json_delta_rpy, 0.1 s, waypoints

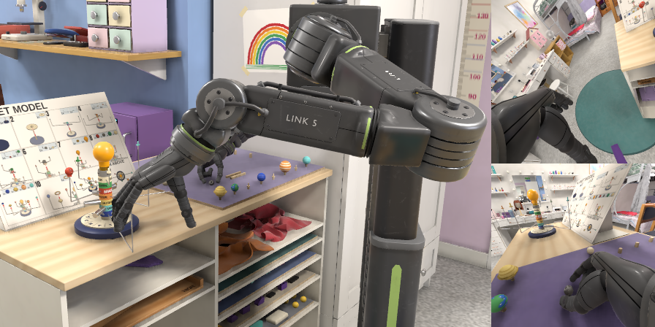R 367 -346 24, -23 67 -71, 95 32 0, 16, tips 12 19 105, 13 59 105, 5 36 62, -9 33 56, -18 33 50. L 286 470 217, 0 0 -100, -99 -17 0, 81, tips 13 10 103, 18 -89 104, 3 -90 105, -11 -90 102, -24 -88 86. Base. Camera 57 1223 525, 13 -95 -27, -99 -14 2

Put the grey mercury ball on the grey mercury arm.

{"right": {"position": {"x": -0.1, "y": -0.8, "z": -3.8}, "rotation": {"roll": 1.1, "pitch": 0.3, "yaw": 0.0}, "grip": 0.18, "thumb": {"thumb_x": 0.0, "thumb_y": 1.0, "thumb_z": 0.0}, "index": {"index_x": -0.2, "index_y": -0.1, "index_z": -0.1}, "middle": {"middle_x": -0.1, "middle_y": 0.1, "middle_z": 0.2}, "ring": {"ring_x": -0.1, "ring_y": 0.0, "ring_z": 0.0}, "little": {"little_x": 0.3, "little_y": -0.1, "little_z": -0.1}}, "left": {"position": {"x": -0.6, "y": 0.8, "z": -0.2}}}
